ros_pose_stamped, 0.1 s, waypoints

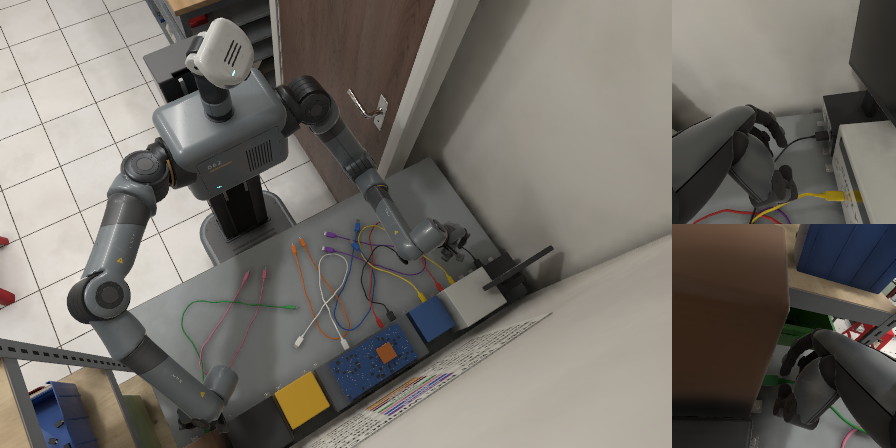R 597 -407 37, 32 -1 -95, -37 -92 -12, 2, tips 17 33 107, 25 60 108, 6 44 70, -13 40 62. L 579 430 120, 38 5 -92, 33 -94 9, 13, tips 17 -26 108, 26 -67 109, 6 -44 74, -13 -40 67. Base. Camera 674 -150 1342, -26 25 -93, 53 84 7
right_pose: {position: {x: 0.5967, y: -0.4073, z: 0.0369}, orientation: {x: -0.967, y: 0.198, z: -0.160, w: 0.030}}
right_gripper: {position: 0.0019}
right_thumb: {thumb_x: 0.0168, thumb_y: 0.0332, thumb_z: 0.1068}
right_index: {index_x: 0.0251, index_y: 0.0596, index_z: 0.1080}
right_middle: {middle_x: 0.0056, middle_y: 0.0436, middle_z: 0.0704}
right_ring: {ring_x: -0.0131, ring_y: 0.0396, ring_z: 0.0624}
left_pose: {position: {x: 0.5794, y: 0.4295, z: 0.1203}, orientation: {x: 0.966, y: 0.171, z: 0.197, w: 0.010}}
left_gripper: {position: 0.0128}
left_thumb: {thumb_x: 0.0168, thumb_y: -0.0260, thumb_z: 0.1078}
left_index: {index_x: 0.0258, index_y: -0.0668, index_z: 0.1090}
left_middle: {middle_x: 0.0056, middle_y: -0.0438, middle_z: 0.0744}
left_ring: {ring_x: -0.0131, ring_y: -0.0403, ring_z: 0.0665}
base: {forward: 0.0000, left: 0.0000, turn_left: 0.000}

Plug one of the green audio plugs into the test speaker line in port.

right_pose: {position: {x: 0.5946, y: -0.4058, z: 0.0465}, orientation: {x: -0.968, y: 0.189, z: -0.160, w: 0.029}}
right_gripper: {position: 0.0158}
right_thumb: {thumb_x: 0.0171, thumb_y: 0.0238, thumb_z: 0.1085}
right_index: {index_x: 0.0255, index_y: 0.0680, index_z: 0.1088}
right_middle: {middle_x: 0.0056, middle_y: 0.0432, middle_z: 0.0735}
right_ring: {ring_x: -0.0133, ring_y: 0.0401, ring_z: 0.0665}
left_pose: {position: {x: 0.5791, y: 0.4297, z: 0.1199}, orientation: {x: 0.966, y: 0.168, z: 0.196, w: 0.010}}
left_gripper: {position: 0.0130}
left_thumb: {thumb_x: 0.0161, thumb_y: -0.0258, thumb_z: 0.1075}
left_index: {index_x: 0.0258, index_y: -0.0665, index_z: 0.1090}
left_middle: {middle_x: 0.0056, middle_y: -0.0435, middle_z: 0.0740}
left_ring: {ring_x: -0.0132, ring_y: -0.0403, ring_z: 0.0666}
base: {forward: 0.0002, left: 0.0000, turn_left: 0.000}
